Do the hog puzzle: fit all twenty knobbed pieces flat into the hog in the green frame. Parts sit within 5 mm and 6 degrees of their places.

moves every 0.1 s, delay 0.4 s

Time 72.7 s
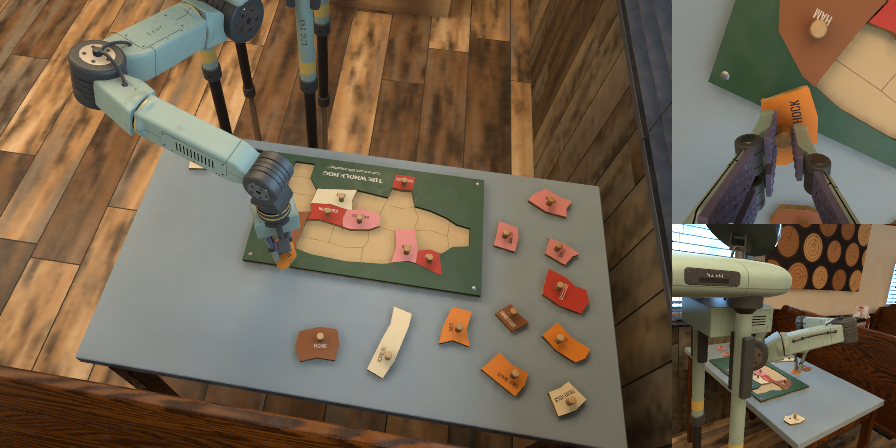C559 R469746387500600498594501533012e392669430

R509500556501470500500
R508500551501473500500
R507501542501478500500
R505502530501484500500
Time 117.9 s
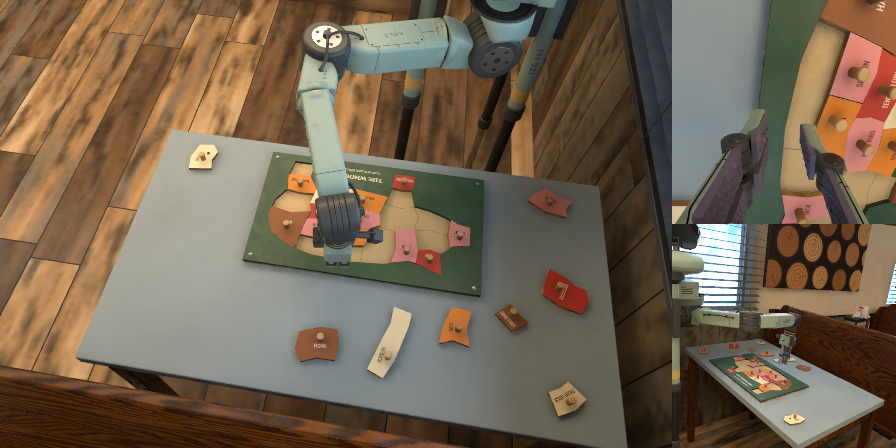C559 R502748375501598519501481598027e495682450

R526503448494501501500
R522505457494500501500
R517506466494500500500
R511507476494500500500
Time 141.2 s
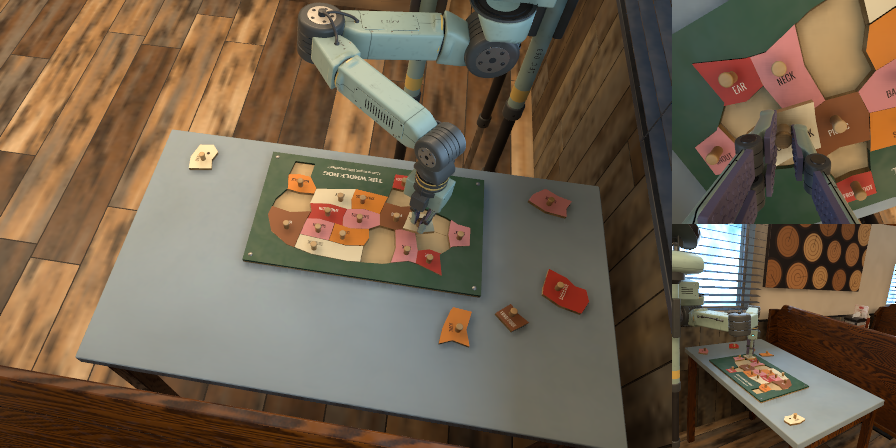C559 R544746402500600500419500559012e490683475

B484493500
B470487500
R499498502 B459482499
B456481499
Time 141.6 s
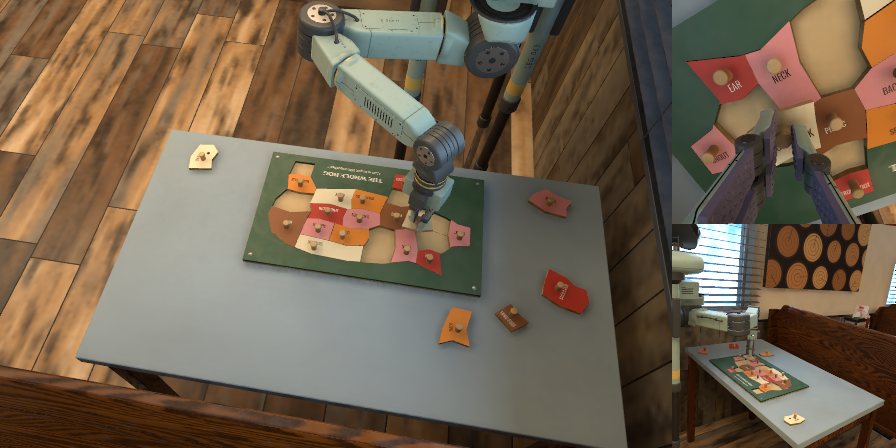C559 R544746403500600500419500559012e490683475

B463484500
B478490500
hold
hold
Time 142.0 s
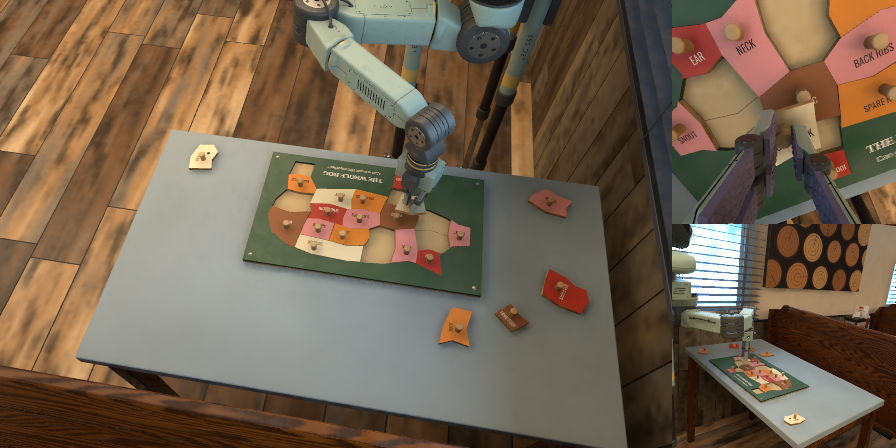C559 R539746419500600500419500559012e486682492

hold
hold
hold
hold
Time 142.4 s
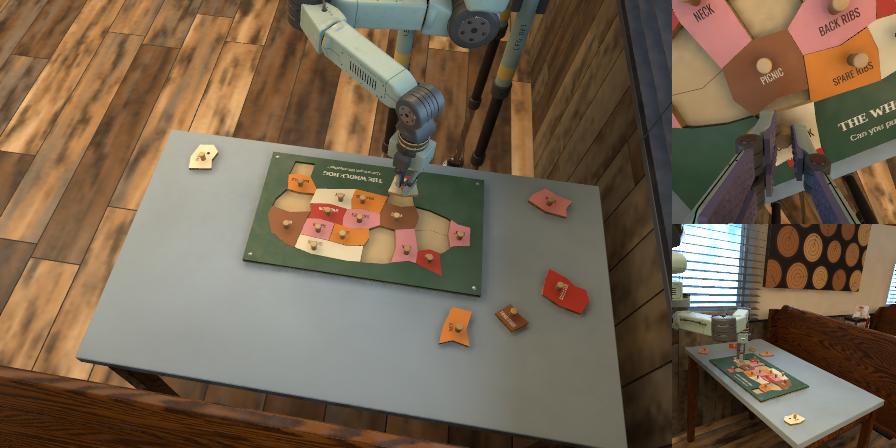C559 R538746425500600500419500559012e484683498

hold
R499500502
R498502504500501500500
R498507503
R499512501
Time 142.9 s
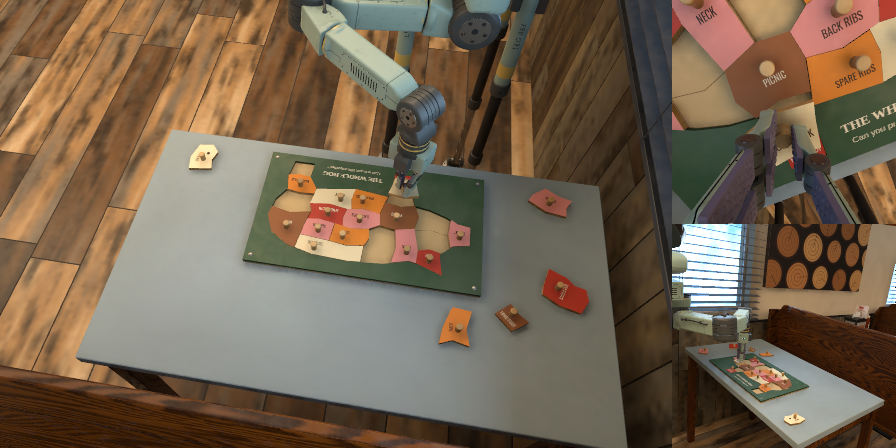C559 R538746425500600500419500559012e484683498

R500518500
R500520500
R500514500
hold
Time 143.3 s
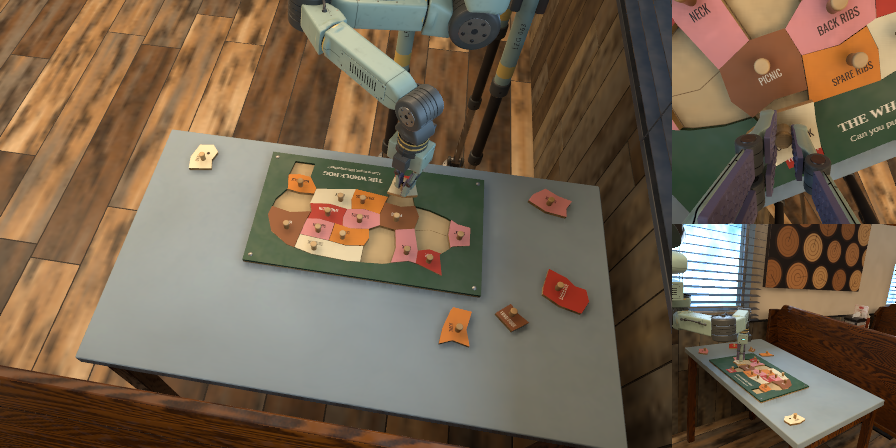C559 R537748426500600500420500560012e484684499

hold
hold
hold
hold
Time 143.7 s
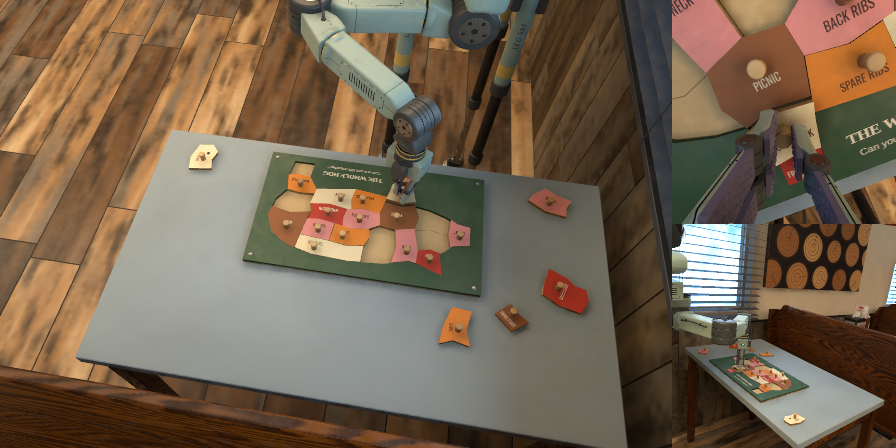C559 R537754426500600500420500560012e484687499

hold
hold
R500500499
R500501499
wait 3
R500501500
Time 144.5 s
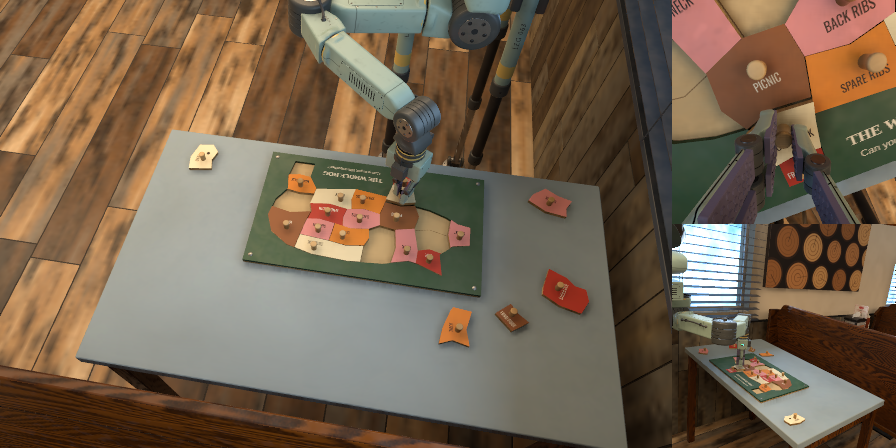C559 R537754426500600500420500560012e484686499

R500503500
R500505500
R500506500
R500506500
R500504500
hold
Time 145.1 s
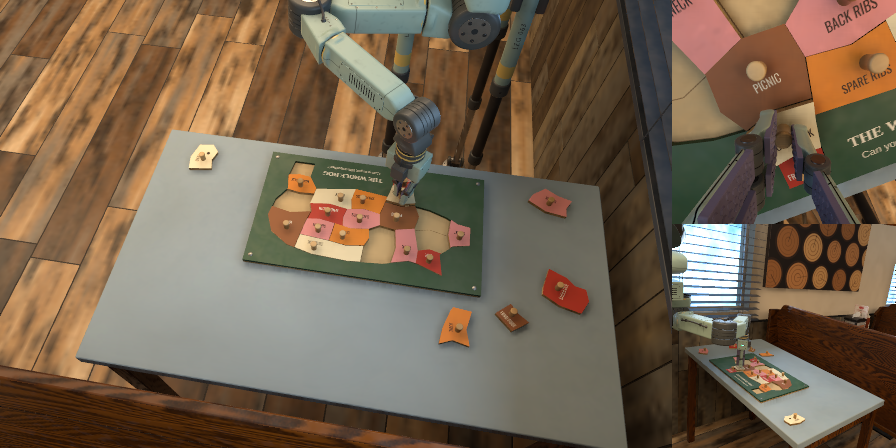C559 R537755426500600500420500560012e484687498

hold
R500500500500500500510
R500500500500500500509
hold
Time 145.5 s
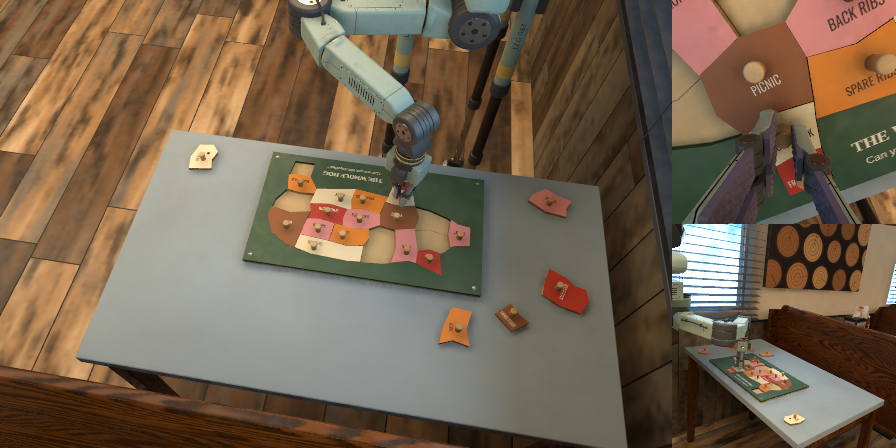C559 R537757426500600500420500560012e484688498

hold
hold
hold
hold
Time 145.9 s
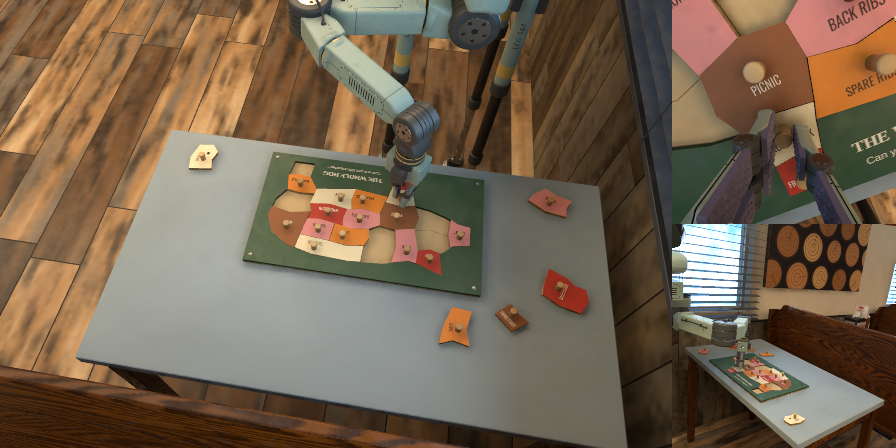C559 R537758426500600500420500560022e484688498

hold
hold
R500487500500500500507
R501475497
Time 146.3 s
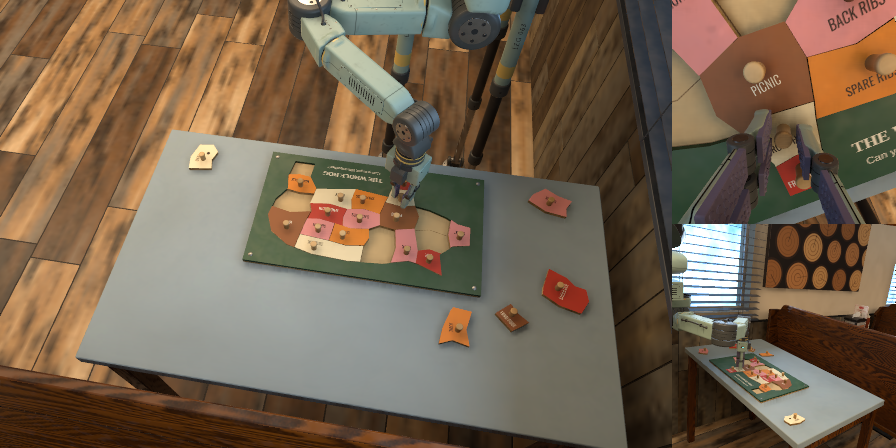C559 R537757426500600500420500560021e484688498

R504476487
R508486475
R512494461
R515497451
R518498443
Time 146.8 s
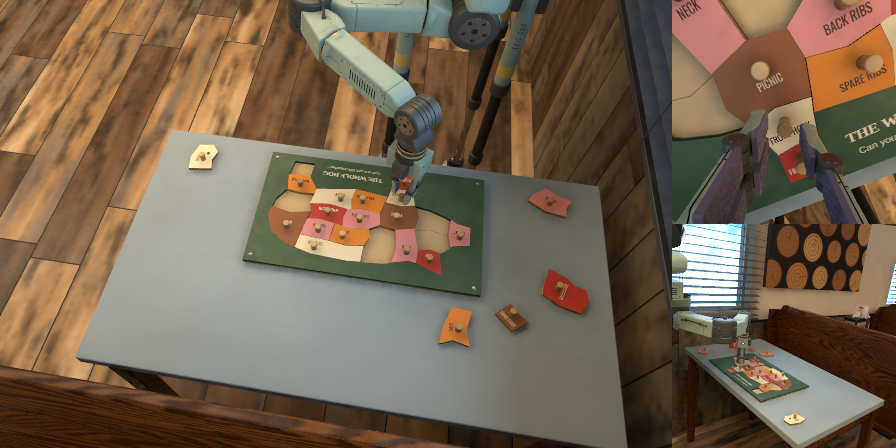C559 R538750424500600500420500560028e484684496

R520499438
R520500436
R520501437499499500500
R520501436e531507446
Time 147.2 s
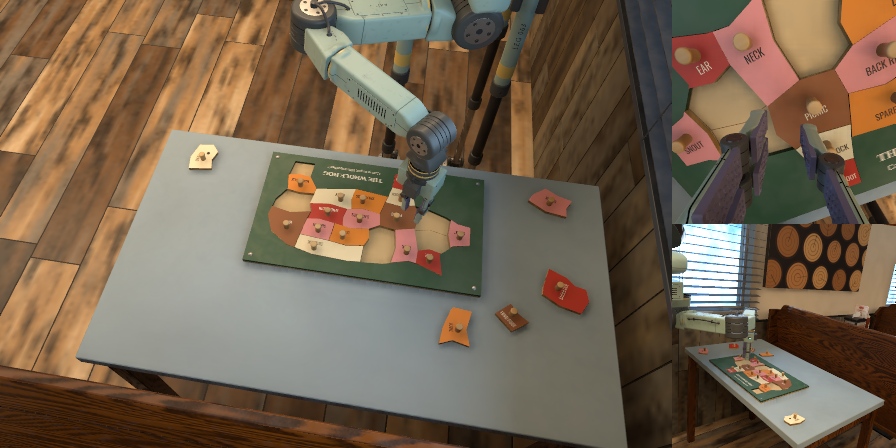C559 R544748404500600501420500560028e488683475

R519501437
R519501439
R517502443
R515505451
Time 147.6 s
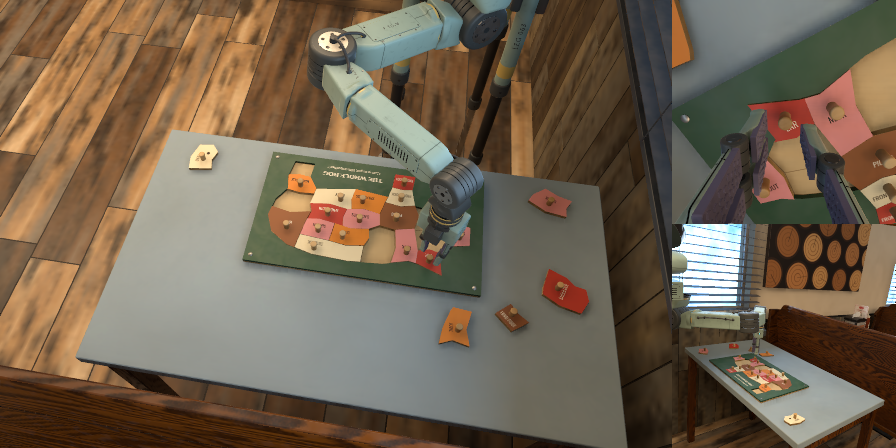C559 R552748377500600501419500559028e499684450

R512507461
R507508474
R504507483
R501505492
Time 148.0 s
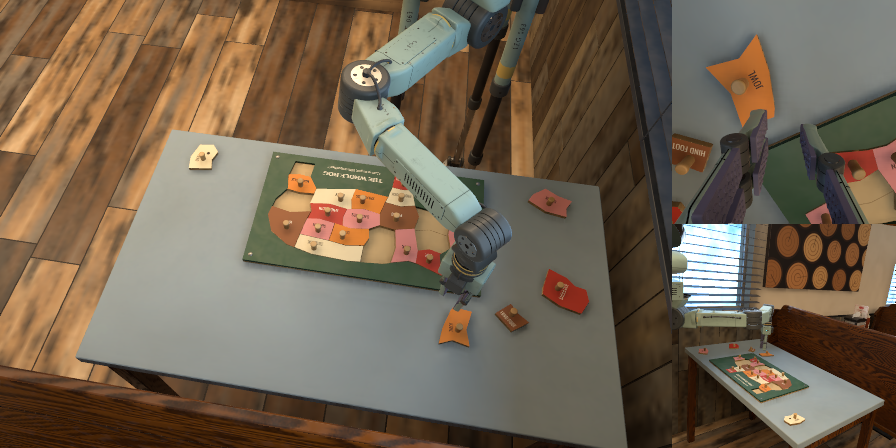C559 R560749353500600501419500559028e516686432

hold
R499500500
hold
R500501500
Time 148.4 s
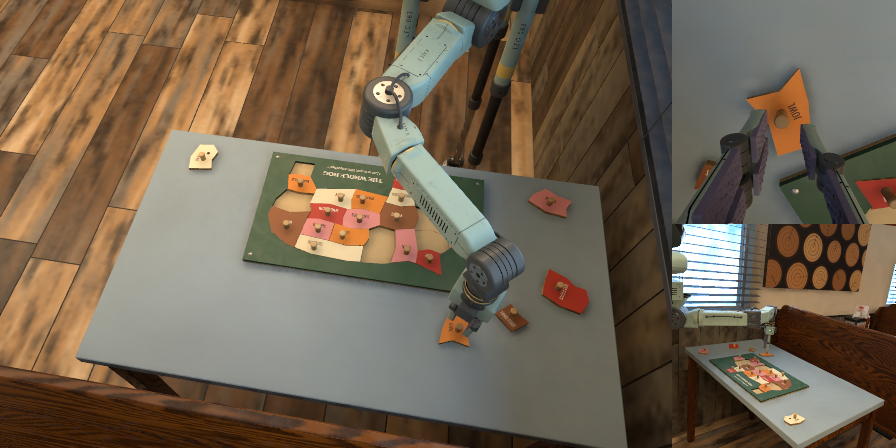C559 R562751346500600501419500559028e522687427

R499508500
R499515500
R499517499
R500514499500499500495
R500508500
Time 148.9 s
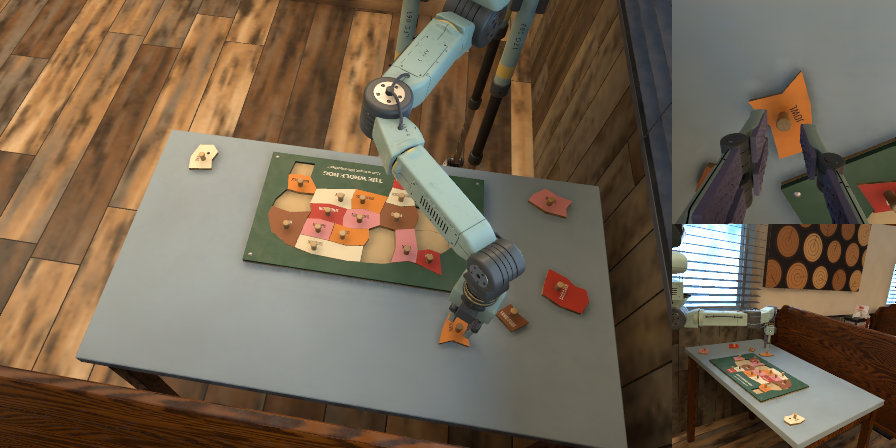C559 R562752345500600500419500559028e522688427

R500504501
hold
hold
R500500500500500500485
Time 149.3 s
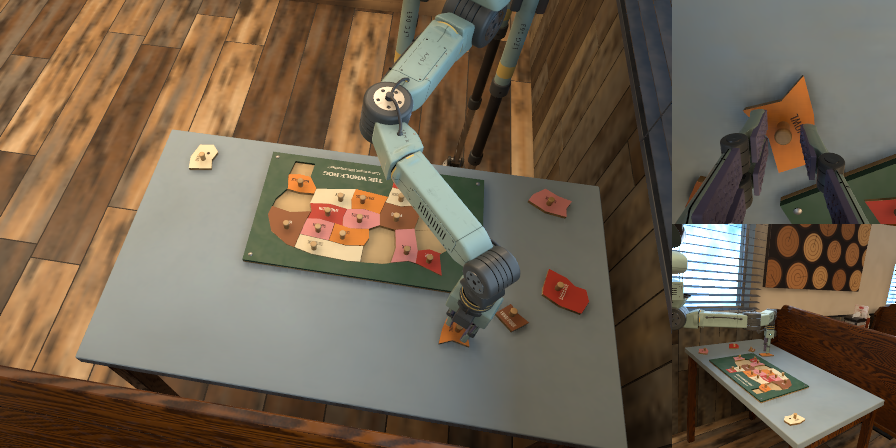C559 R562758345500600500419500558025e522691426

hold
hold
hold
hold
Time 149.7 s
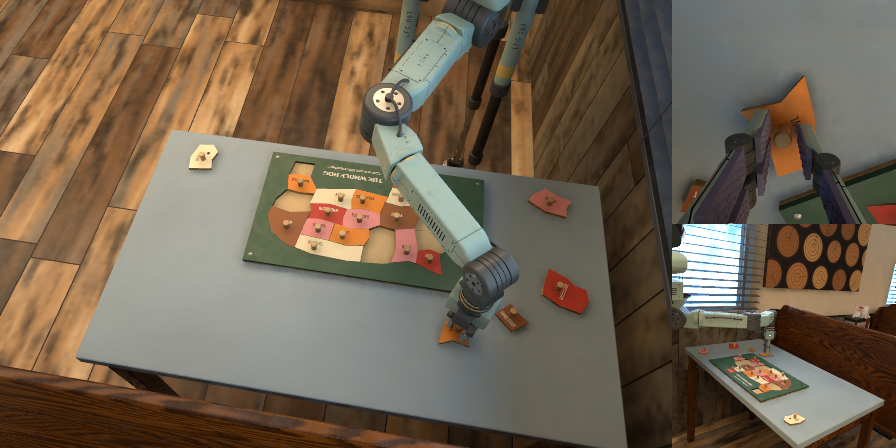C559 R562759345500600500419500558022e522691426

R500500500500500500495
hold
hold
R500484500500501500500
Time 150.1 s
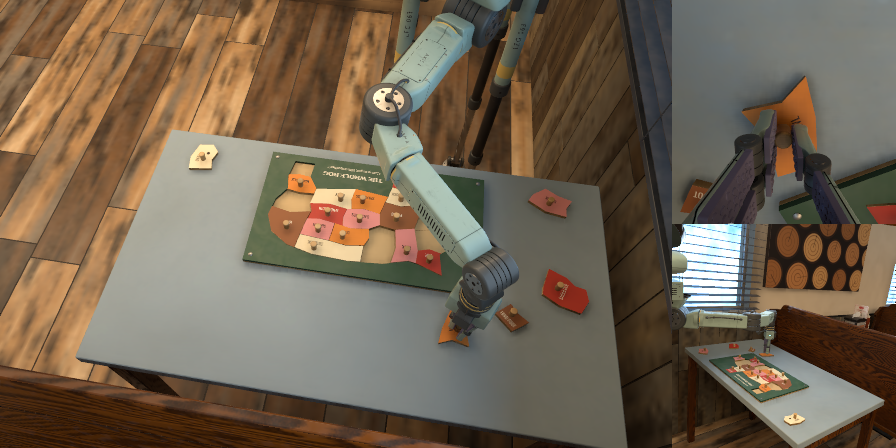C559 R562759345500600500419500558012e522691426

R500470502500502500500
R499469511500508500500
R497478521500515500500
R495487533500522500500
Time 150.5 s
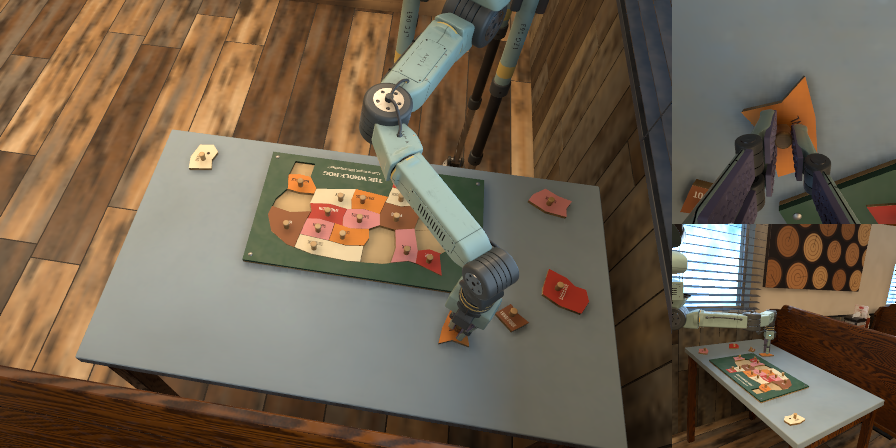C559 R562759346500600500419500558012e522690427

R494492543501529500500
R493496549501533500500
R493499552501536500500
R493501554501537499500
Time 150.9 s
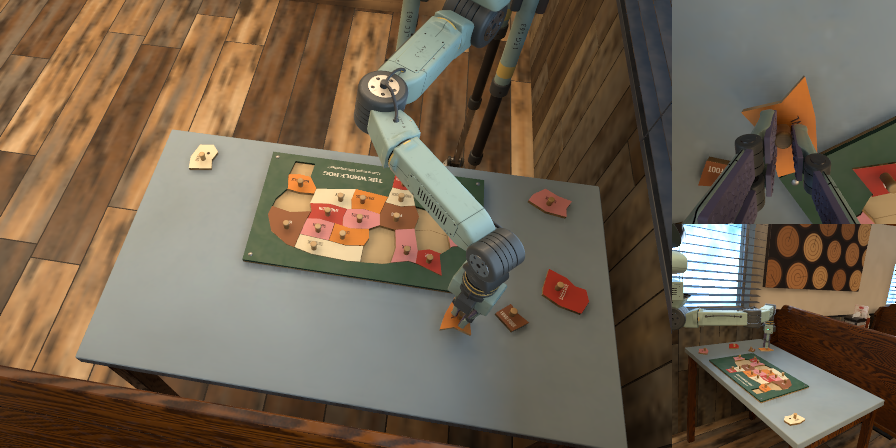C559 R561747352500600499429500570012e515684432

R493501554501537499500e474498536
R493500554501537499500
R493500554501538499500
R493500551501536500500
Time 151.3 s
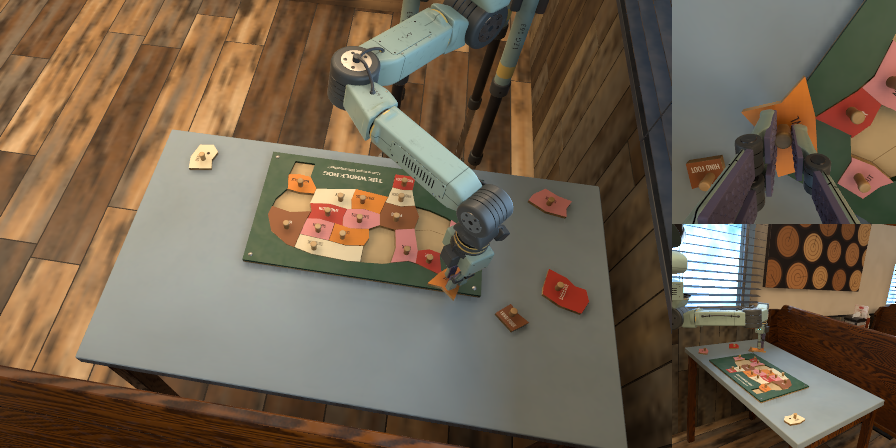C559 R558746373499600499471501596012e502681447

R493501547502532500500
R495501538502526499500
R496502528501520499500
R498506516501512500500
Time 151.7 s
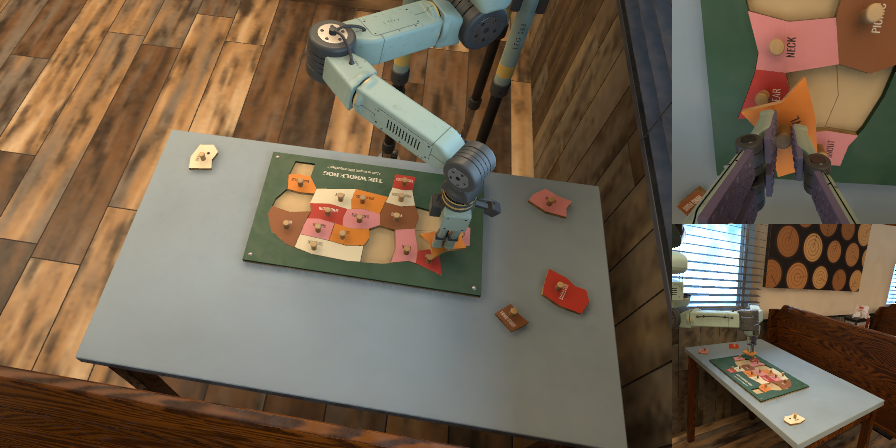C559 R555746395500600499525501597012e493679464

R499512507
R500518502500501500500
R500520500
R500514500
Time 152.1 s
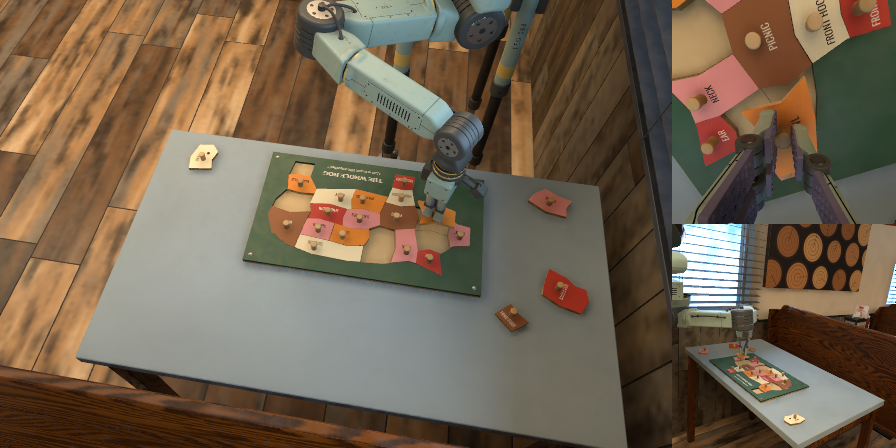C559 R553746410500600500556500583012e489677473

hold
hold
hold
R500500500500501500500
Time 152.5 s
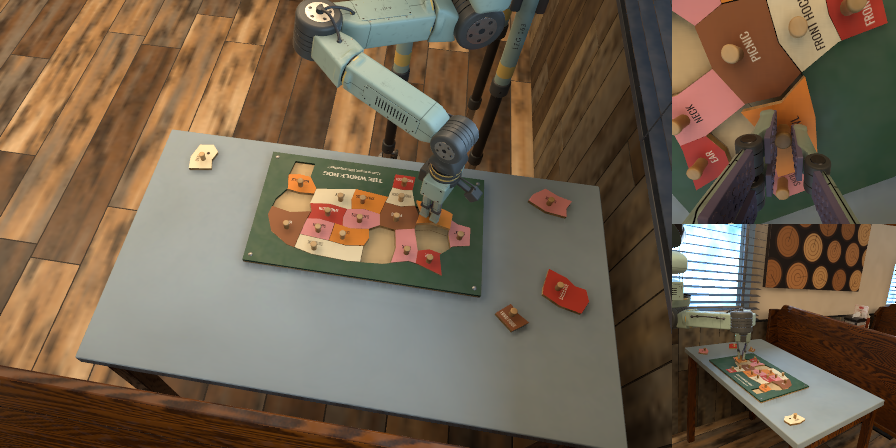C559 R553754411500600500558500581012e489681473

R500501500
hold
hold
hold
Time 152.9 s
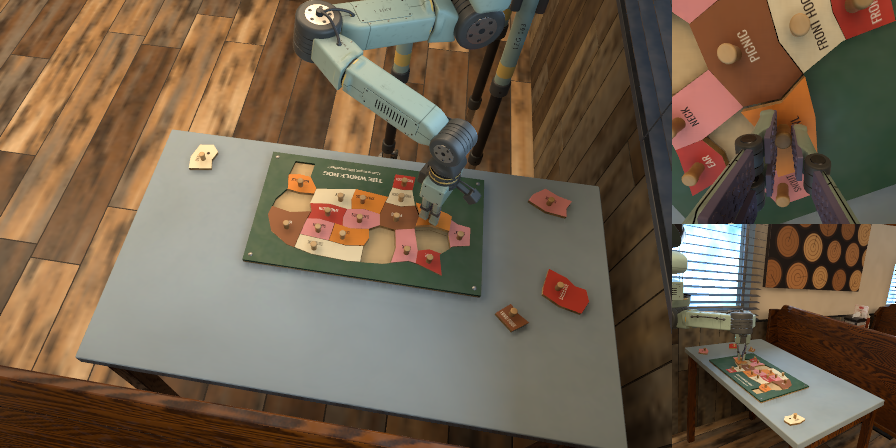C559 R553754411500600500558500581012e489681473

R500501500
R500504500
R500506500
R500506500
R500505500
R500504500
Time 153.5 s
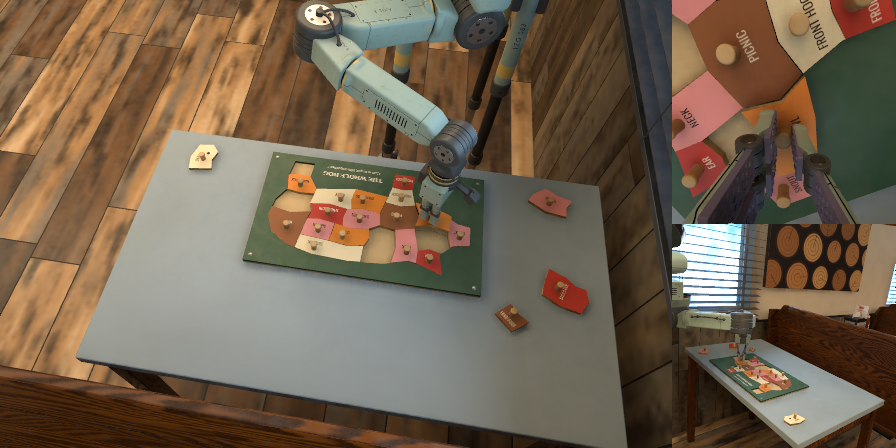C559 R553755411500600500559500581012e489681473

hold
hold
hold
R500500500500500500510
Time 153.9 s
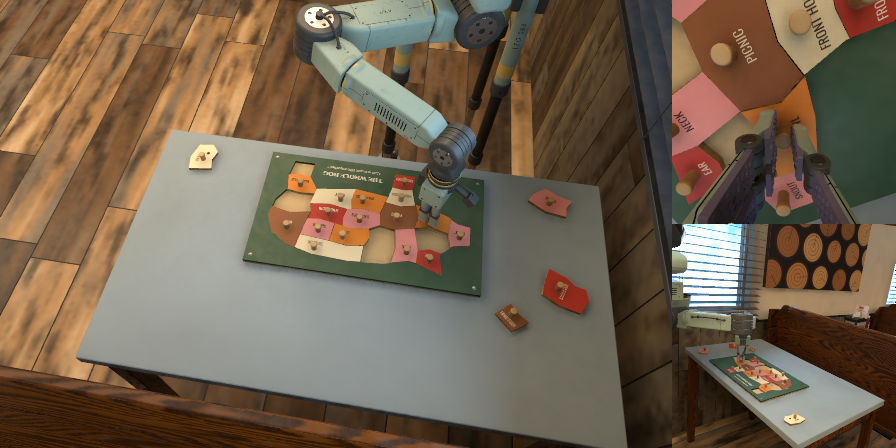C559 R553757411500600500559500581012e489682473

R500500500500500500509
hold
hold
hold
hold
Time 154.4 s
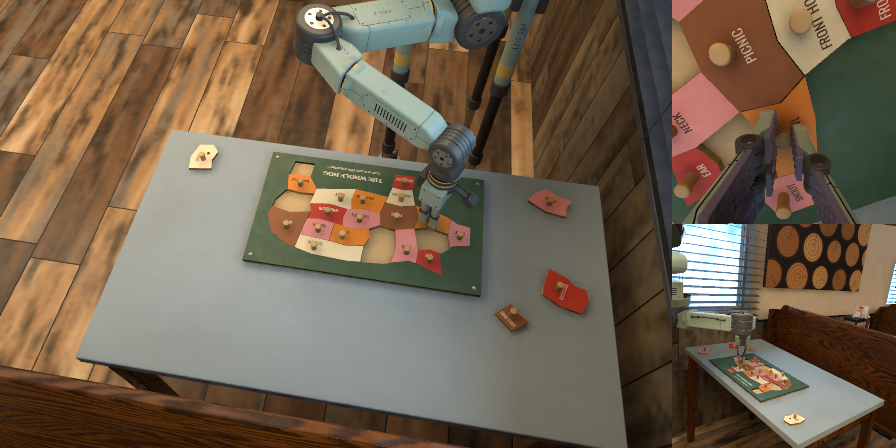C559 R553757411500600500559500581014e489682473

R501486500500500500507
R503474501
R512477503
R522488504e506497485
R535494505
